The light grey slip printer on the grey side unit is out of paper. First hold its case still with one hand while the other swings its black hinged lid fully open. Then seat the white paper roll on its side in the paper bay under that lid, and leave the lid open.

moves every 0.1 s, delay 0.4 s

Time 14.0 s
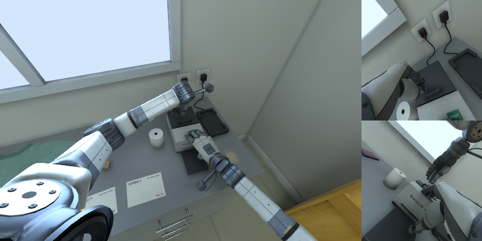C548 R512641339474579555454439565093t515493624i521601625m504601625r487602622l472601604e573603242 L501624371509600500532498405000t514456622i520449626m504451625r487449621l473447610e448584311

Rm501496501 Lm501500500
Lm501501500
Li499502499
hold
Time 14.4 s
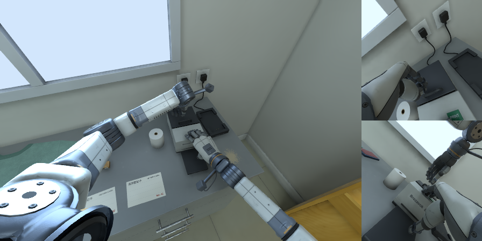C548 R512641339474579555454440565093t515493624i521601626m504601626r487602622l472601604e573603242 L501624371509600500532498405000t514459623i522449626m503450625r487449621l473447610e448584311

Ri501485502 Lt501498500
hold
hold
Rm501497500
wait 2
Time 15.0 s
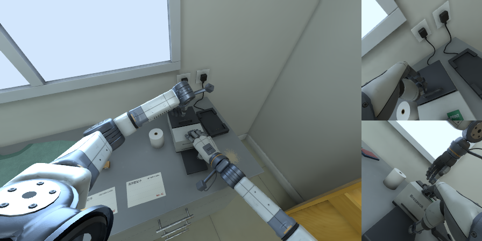C548 R512641339474579555454440565093t515493624i521601626m504601626r487602622l472601604e573603242 L501624371509600500532498405000t514459623i521449625m504451625r487449621l473447610e448584311

hold
Ri501486503
hold
hold
hold
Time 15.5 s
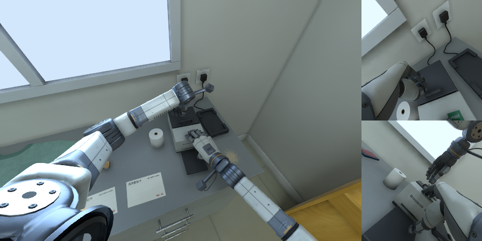C548 R512641339474579555454440565093t515493624i521601625m504601625r487602622l472601604e573603242 L501624371509600500532498405000t514459623i521449626m504451625r487449621l473447610e448584311

hold
Lt501498500i500503499
hold
Ri502485503
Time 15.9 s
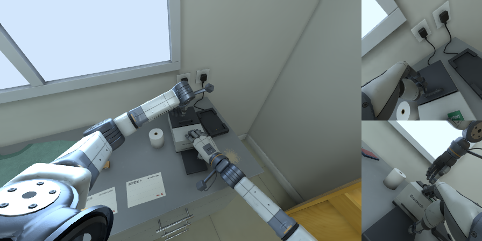C548 R512641339474579555454440565093t515493624i521601625m504601625r487602622l472601604e573603242 L501624371509600500532498405000t514459623i521449626m504451625r487449621l473447610e448584311

Rm501498501 Li499503499
hold
hold
hold
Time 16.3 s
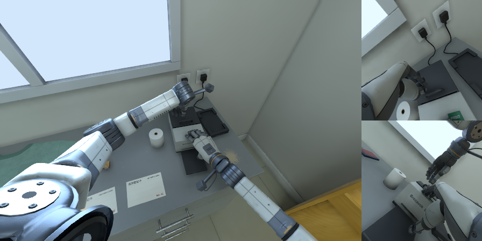C548 R512641339474579555454440565093t515493624i521601625m504601625r487602622l472601604e573603242 L501624371509600500532498405000t514459623i522449626m504451625r487449621l473447610e448584311

Ri501484503
hold
Li500503499
hold
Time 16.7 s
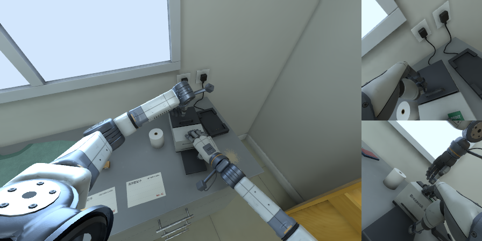C548 R512641339474579555454440565093t515493624i521601625m504601625r487602622l472601604e573603242 L501624371509600500532498405000t514459624i521449626m504450625r487449621l473447610e448584311

hold
hold
hold
hold
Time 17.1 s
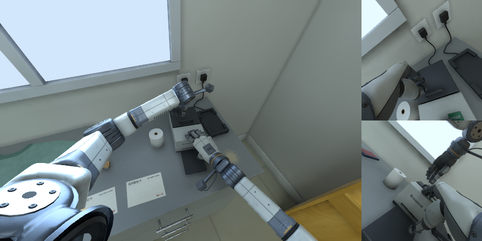C548 R513641339474579555455440565093t515493624i521601625m504601625r487602622l472601604e573603242 L501624371509600500532498405000t514459624i521449626m504450625r487449621l473447610e448584311

Rm500497500
Ri501484502
hold
Ri502484502m500498501
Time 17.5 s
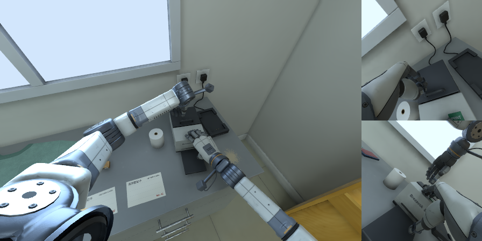C548 R512641339474579555455440565093t515493624i521601625m504601625r487602622l472601604e573603242 L501624371509600500532498405000t514459624i521449626m504450625r487449621l473447610e448584311

hold
Ri502484503
hold
hold
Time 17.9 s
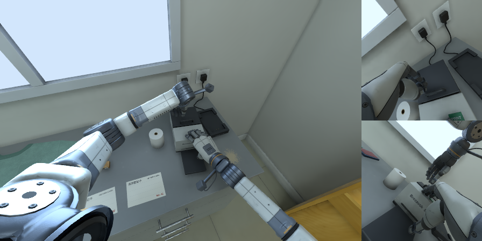C548 R512641339474579555455440565092t515493624i521601625m504600625r487602622l472601604e573603242 L501624371509600500532498405000t514459624i521449626m504450625r487449621l473447610e448584311

hold
hold
hold
hold
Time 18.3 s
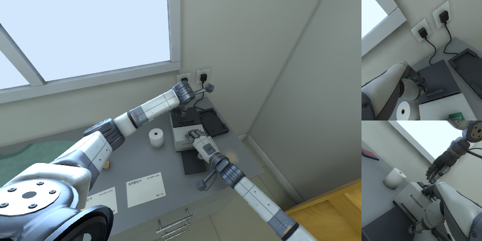C548 R512641339474579555455440565093t515493624i521601625m504601625r487602622l472601604e573603242 L501624371509600500532498405000t514459624i521449626m504450625r487449621l473447610e448584311

hold
hold
Rm501499500
hold
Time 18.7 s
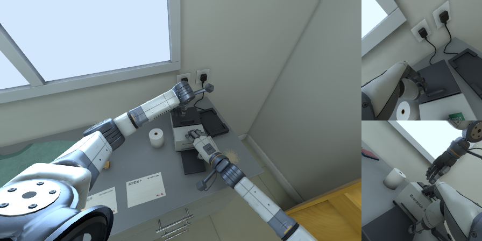C548 R512641339474579555455440565093t515493624i521601625m504601626r487602622l472601604e573603242 L501624371509600500532498405000t514459624i521449626m504450625r487449621l473447610e448584311

hold
Ri502484503
hold
hold
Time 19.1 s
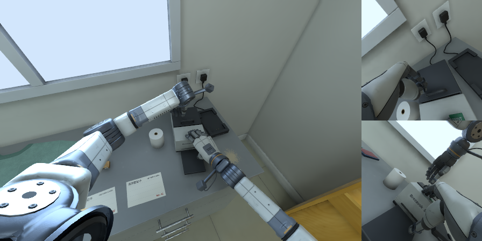C548 R513641339474579555455440565093t515493624i521601625m504601625r487602622l472601604e573603242 L501624371509600500532498405000t514459624i521449626m504450625r487449621l473447610e448584311

hold
Rm500499500
hold
hold
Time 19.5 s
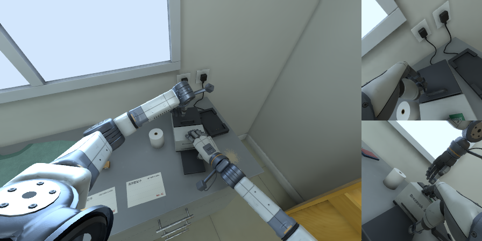C548 R513641339474579555455440565093t515493624i521601625m504601625r487602622l472601604e573603242 L501624371509600500532498405000t514459624i521449626m504450625r487449621l473447610e448584311

hold
hold
Ri503484503
Rm500499501
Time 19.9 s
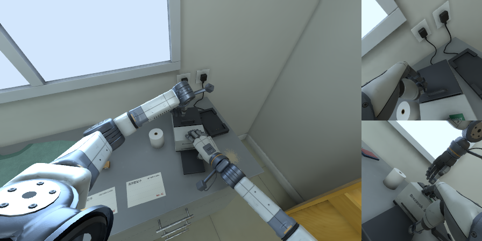C548 R513641339474579555455440565093t515493624i521601625m504601625r487602622l472601604e573603242 L501624371509600500532498405000t514459624i521449626m504450625r487449621l473447610e448584311

hold
hold
hold
Ri502483503
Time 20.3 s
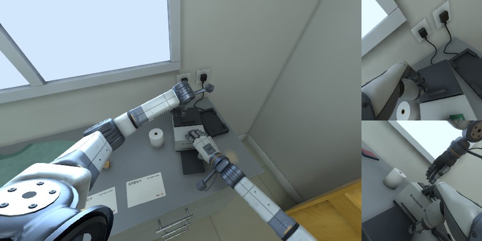C548 R513641339474579555455440565093t515493624i521601625m504601625r487602622l472601604e573603242 L501624371509600500532498405000t514459624i521449626m504450625r487449621l473447610e448584311

hold
hold
hold
hold
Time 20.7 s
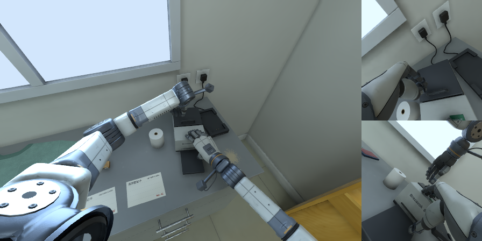C548 R513641339474579555455440565093t515493624i521601625m504601625r487602622l472601604e573603242 L501624371509600500532498405000t514459624i521449626m504450625r487449621l473447610e448584311

hold
hold
hold
hold
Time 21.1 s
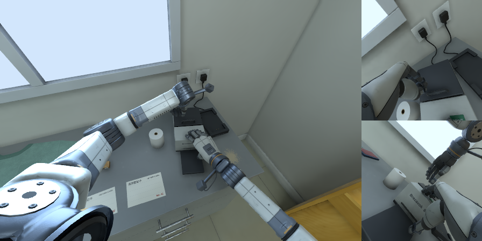C548 R513641339474579555455440565093t515493624i521601625m504601625r487602622l472601604e573603242 L501624371509600500532498405000t514459624i521449626m504450625r487449621l473447610e448584311

Li500502499
hold
hold
Rm500499500
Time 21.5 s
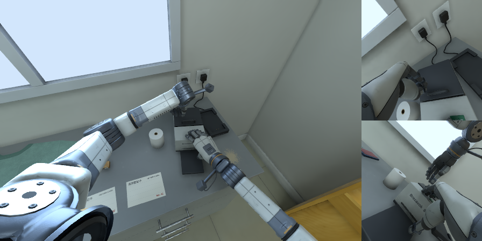C548 R513641339474579555455440565093t515493624i521601625m504601625r487602622l472601604e573603242 L501624371509600500532498405000t514459624i521449626m504450625r487449621l473447610e448584311

hold
hold
hold
hold
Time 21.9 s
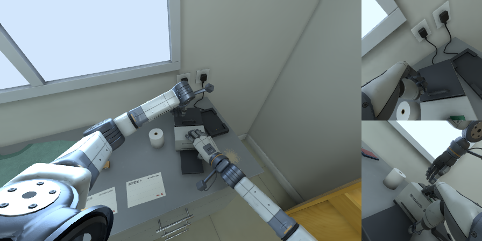C548 R513641339474579555455440565093t515493624i521601625m504601625r487602622l472601604e573603242 L501624371509600500532498405000t514458624i522449626m504450625r487449621l473447610e448584311

R499509497 Li499503499
R499506497i501483503
R499503498
R500502498 L500500500
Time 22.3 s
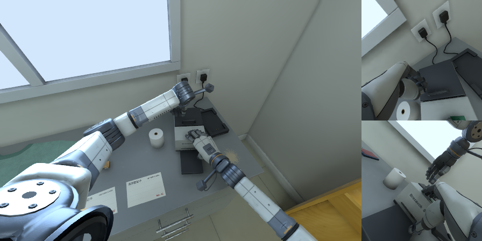C548 R513641339474579555455440565093t515493624i521601625m504601625r487602622l472601604e573603242 L501624371509600500532498405000t514458624i522449626m504450625r487449621l473447610e448584311

R500503497
R500504497i501487502m500501500
Ri501489502
hold
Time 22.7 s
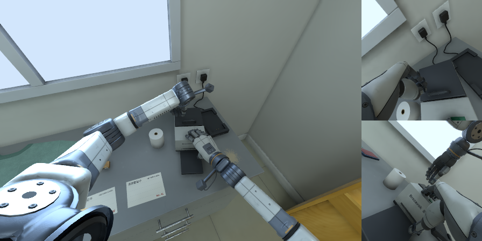C548 R512640338475580554454441566091t515493624i521598626m504600625r487602622l472601604e573603242 L501624371509600500532497405000t514458624i521449626m504450625r487449621l473447610e448584311

R500505498i501491501
R500503498i501492501
R500500498i501493501
R500498499i501494501
R500497499i501496501
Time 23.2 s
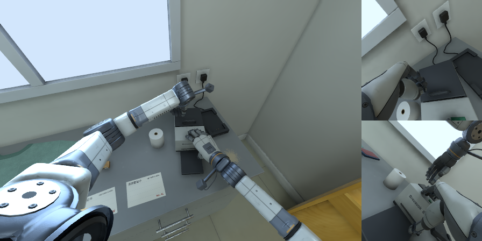C548 R513640338475581554454441566091t515493624i521596627m504601625r487602622l472601604e574602242 L501624371509600500532497405000t514458624i521449626m504450625r487449621l473447610e448584311

Ri501499500
Ri500501500
Ri500503499
Ri499504499
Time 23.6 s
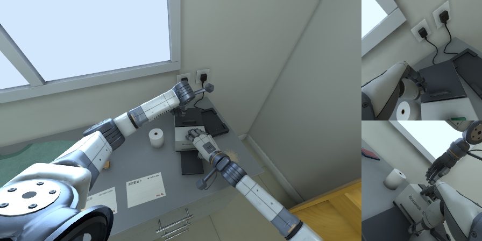C548 R512639338476581553453442567089t515493624i522593627m504601625r487602622l472601604e575602242 L501624371509600500532497405000t514458624i521449626m504450625r487449621l473447610e448584311

Ri499506499
Ri499505499 L502501498501502500500t500503500i500498500m500496500r500496501l499496500
L505501496503505501500t500510500i500490501m500488501r500490501l498489500
L507502495504508501500t500514500i501486500m500482502r500490500l499486500
Ri500503499 L508502494505509501500t501511501i500488500m500487500r500492499l501489500
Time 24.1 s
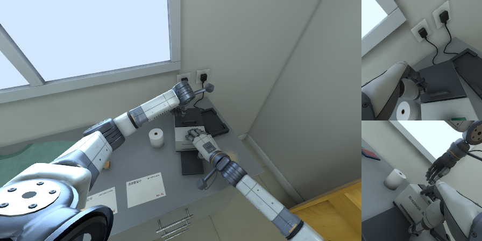C548 R512639338476582553453443567091t515493624i522596626m504601625r487602622l472601604e575602243 L501624371509600500532497405000t514458624i521449626m504450625r487449621l473447610e448584311

L509502493505509501500m500494499r500492500l501493499
L509502493505509501500
L509502493505510501500t500501500
L508503494505509502500
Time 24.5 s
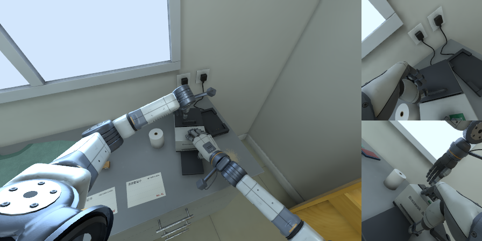C548 R513639338476582553453443567091t515493624i521596627m504601625r487602622l472601604e575602243 L503624370508600504524502403016t514469624i521438626m504436627r487440622l471436610e447585310

R500501500 L506505496504507501500
R500503500 L505507498502504500500
R500504500 L503509500501502500500
R500504500 L501510501
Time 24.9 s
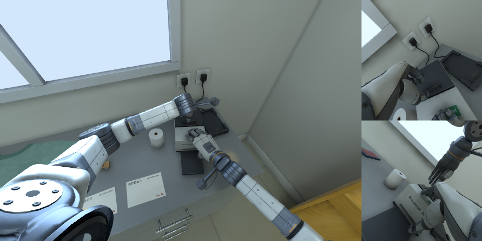C548 R513639338476582553453443567091t515493624i521597627m504601625r487602622l472601604e575602243 L507625367507599510511509401023t515472624i521434626m504434625r487433622l472431609e444586308

R500505500i500504498 L500510501
R500505500i500504498 L500507501
Ri501504498 L500504501
Ri501504497
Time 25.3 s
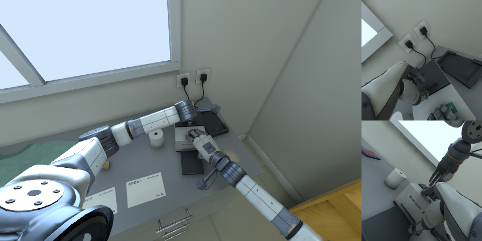C548 R513640338476581553453443567091t515493624i521598627m504601625r487602622l472601604e575602242 L509629366507599513504513401024t515473624i521434626m504434625r487433622l472431609e444588307

Ri501504497
Ri501503497
Lt500499500i500501500r500503500l500503500
R500502500i500499501 L501500501t501492498i500505498m500502499
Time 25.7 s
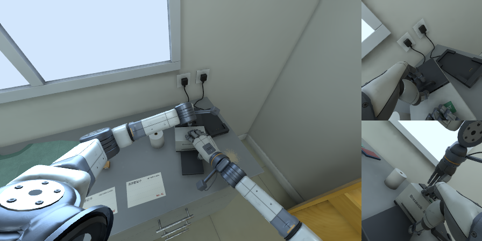C548 R512641338475581553453442567093t515493624i521600626m504601625r487602622l472601604e574602242 L509631366507599513504513401024t515473624i521434626m504434625r487433622l472431609e444589307

R500503500i499497502m500499500 L501500501499500499500t500495500i500506500m500505500r500505500l500504500
R500503500 Lr500506500l500505500
Ri500497502m500498500 Lt499499501i500503501m500504501r500506500
Ri500497502 Lt500497500i500506500m500505500r500506500l500504500
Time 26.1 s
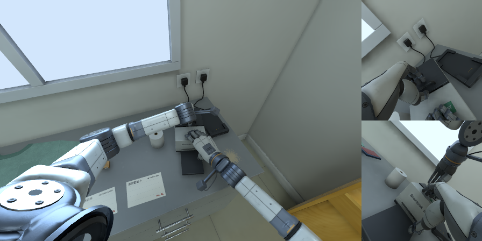C548 R513641338476581553453442567095t515493624i522604623m504602625r487602622l472601604e574602242 L509631366507599513504513401023t515472624i521435626m504434625r487435622l472432609e444589307

Ri500496502 Lt500496500i500506500m500505500r500506500l500504500
Rm501498501 Lt500496500i500507500m500505500r500506500l500504500
Ri500495501 Lt500496500i500504499m500505500r500505500l500504500
Rm501498501 Lt500501500i500501499m500505500r500501499l501504500
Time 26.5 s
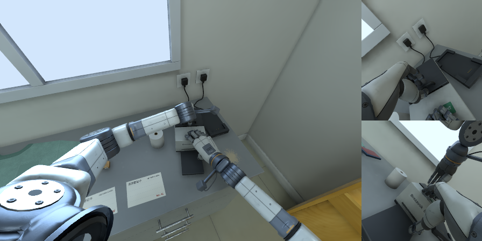C548 R513641338475581553453442567095t515493624i521603625m504602625r487602622l472601604e574603242 L509631367508599512504512401012t515467624i521441626m504439626r487441622l472438609e444589307

Ri500495501 Lt500497499i500505498m500501499r500503499l501507500
Lt502482494i499512496m500503498r501504498l500507500
R500504500i500495501m500498500 Lt503468486i498520493m500507496r501505498
Lt505462480i497523489m500510495r501507497
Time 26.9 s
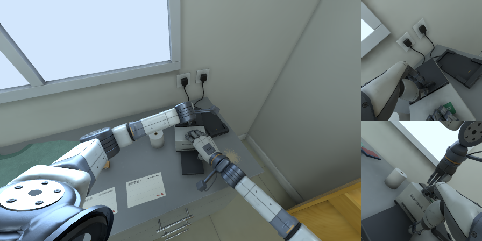C548 R513641338475581553453442566094t515493624i521602625m504601625r487602622l472601604e574603242 L509631367508599513504512401005t515465625i521445626m504445626r487446623l472443609e444588307

Ri500495501 Li498523489
Lt505463480i498525488m501510495l500501500
Ri500494501
hold
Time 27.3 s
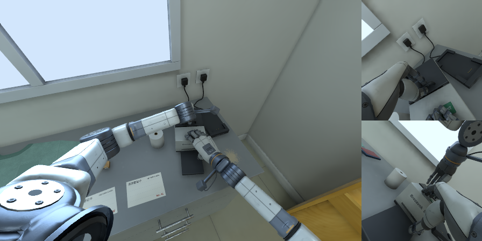C548 R512641338475581554453442566093t515493624i521602625m504601625r487602622l472601604e574603242 L509631367508599512504512401002t515463624i521446626m504446625r487446622l472450609e444588307

L500500500
Ri500494502 L500500500500499500500
L498500500500497500500
L497500501500494499500
L495500501500492500500
L493500501500492500500
R501504500i499493502 L491501501499491500500
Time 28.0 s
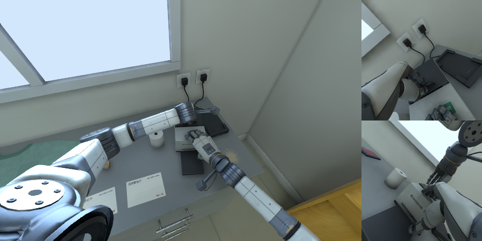C548 R512641338475581554453442566093t515493624i521602625m504601625r487602622l472601604e574603242 L509631367508599513504512401001t515463624i520447626m503446625r487446622l472451609e444589307

Ri499493502 L490501501499490501500i498523489r502509496
Ri499492502 L490502501500490501500
L489502501500490501500e502499501
L489502500499490501500i497520490
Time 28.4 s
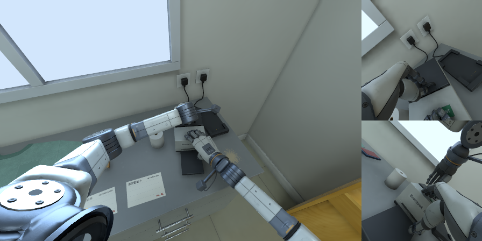C548 R512641338475581554453441566094t515493624i522602625m504601625r487602622l472601604e573603242 L508631367508599514513512402001t515463624i520448626m504446625r487445623l472451609e446589307

Ri498492502m499497501 L489503500499491502500
Ri498491502r500499500
Rm499496501 L493503500499496501500i497518491r501512494
Ri498491502m499495501
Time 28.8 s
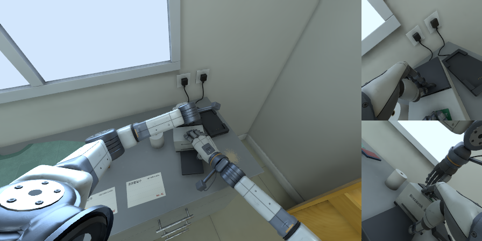C548 R511641338474580554453441566094t515493624i522602625m505602625r488602622l472601604e574602243 L506631367507599515525512404001t514464624i522450626m504446625r487443623l472451609e447590307

L496499501
Ri499492501 Lt506466482i497520490
Rm500497500 Lr502507497
Li497523488m501510494r500499501
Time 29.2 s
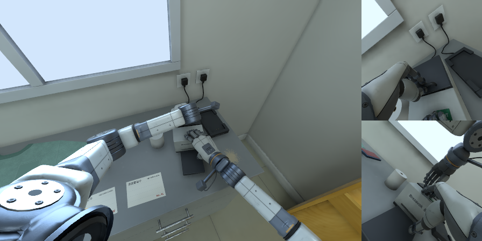C548 R512641338475580554453441566093t515493624i521601626m504602626r488602621l472601604e574602242 L505632367505599514530511405000t514461624i522450625m504447625r487443623l472451609e448590307

hold
R500503498i501493502
R499500498 L499496501
R497499498i502493502m501497500
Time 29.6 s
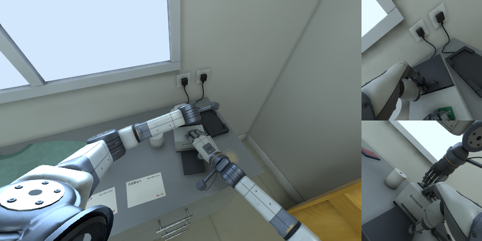C548 R512641338475580554453441566092t515493624i519600625m503601626r488601621l472601604e574602242 L504632366505599513531511406000t513459623i521448626m504447625r488452618l472451609e448590306

R494500498
R494504498 Lt509468482i497524488m500511494r500498502
R496508498i502496501m500502500 L499496501
R498508498 L498496501
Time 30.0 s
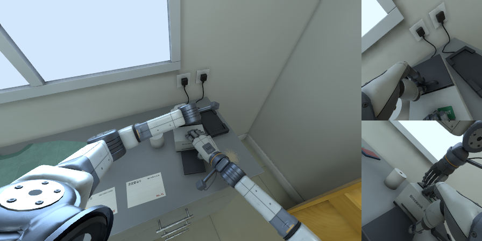C548 R512640338475581553453442567091t515493624i519599626m503600626r488601621l472601604e574602242 L504632366505599513532511406000t513458623i521448626m505447625r488452619l472451609e448590306

R498507499i502496501m500502500 L497496501
L496496500
R499506499i502494501 L495497500
R499506499i502494501 L495497500
